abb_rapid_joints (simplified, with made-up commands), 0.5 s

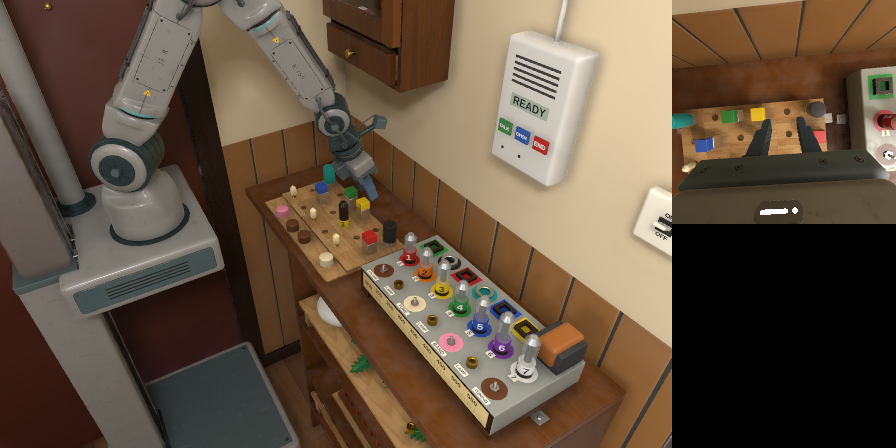R joints 29 27 13 125 3 8 -22, 525 -119 130, 36 0 -93, 2 -100 0, 35. Torso joints 581. Base. Camera 39 -954 776, 34 71 -61, 88 -46 -5
MoveAbsJ [28.9,27.2,13.5,125.2,3.1,8.3,-21.8], v10, fine, tool0;
g_MoveTo 35.4;
Set_torso [581.2];
Set_base [0.0,0.0,0.0];

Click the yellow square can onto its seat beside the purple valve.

MoveAbsJ [20.4,33.9,12.1,128.6,5.2,-9.6,-18.2], v150, fine, tool0;
